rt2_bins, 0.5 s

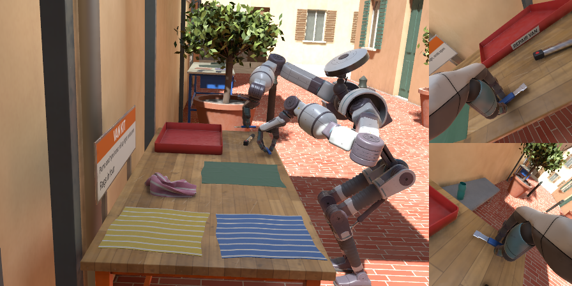R 672 -145 911, -1 -1 -100, 13 -99 1, 12, tips 21 38 154, 30 69 155, 6 71 154. L 599 298 890, 1 1 -100, -100 0 -1, 11, tips 21 -36 154, 29 -69 154, 5 -66 155. Base. Camera 876 2398 1459, -1 -97 -26, -100 -1 4

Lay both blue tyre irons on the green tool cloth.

0 137 127 142 128 129 188 255 128 128 128 128 128 128 128 128 128 129 127 139 128 128 126 254 128 128 128 128 128 128 128 128 128 128 128 128
